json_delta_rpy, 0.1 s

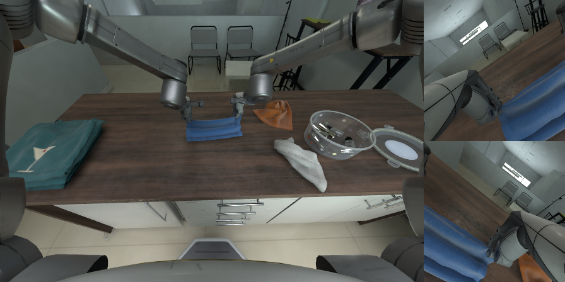R 690 -120 943, 7 4 -100, 99 15 8, 0, tips 16 35 134, 25 50 134, 5 50 135, -11 51 132. L 661 110 942, 8 -3 -100, -99 -9 -8, 0, tips 16 -36 133, 25 -50 134, 5 -51 135, -11 -52 132. Base. Head 0 49. Camera 135 0 1379, 66 0 -75, 0 -100 0

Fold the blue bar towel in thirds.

{"right": {"position": {"x": -0.1, "y": -0.1, "z": 3.1}}, "left": {"position": {"x": 0.3, "y": -0.1, "z": 3.5}}}
